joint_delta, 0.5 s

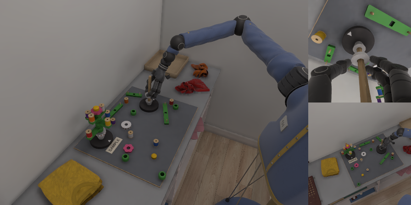R joints 110 72 -117 108 -50 6 9, 783 -448 121, 38 34 -86, -49 86 12, 43, tips 0 -34 177, 15 37 179, -15 26 177. Torso joints 622. Base. Camera 594 651 987, 10 -75 -65, -98 -17 4

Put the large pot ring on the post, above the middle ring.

R464499498495533483488485t500507499i500488498m500500500 B500500500
